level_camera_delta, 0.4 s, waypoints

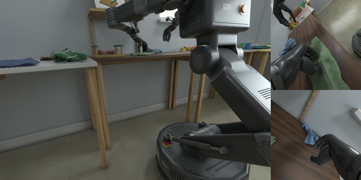R 293 -55 1286, -8 98 16, -41 -18 90, 37, tips 15 21 124, 21 73 125, 4 73 125, -13 74 122, -27 75 110. L 64 53 1137, 1 100 0, -90 1 -43, 34, tips 15 -21 124, 21 -71 125, 4 -69 125, -13 -66 122, -28 -72 109. Base. Camera 848, -1 32 95, 100 3 0

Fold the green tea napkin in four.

R500500500t500500500i500500500m500500500r500500500l500500500 L499505498499500500486t501493500i500508500m500508500r500510500l500508500 B500500500
